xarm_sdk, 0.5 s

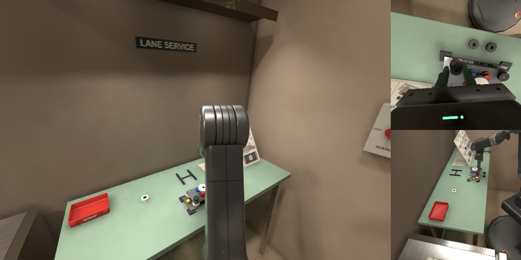R 547 100 61, 0 0 -100, -89 45 0, 33. Base. Camera -79 27 606, 90 27 -35, 29 -96 0
arm.set_servo_cartesian([547.2, 100.4, 61.1, -179.9, 0.0, -116.9])
arm.set_gripper_position(257)
base.move(0.0, 0.0, 0.0)

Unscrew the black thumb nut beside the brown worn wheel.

arm.set_servo_cartesian([546.3, 100.5, 61.4, -179.9, -0.1, -134.3])
arm.set_gripper_position(2)
base.move(0.0, 0.1, 0.0)
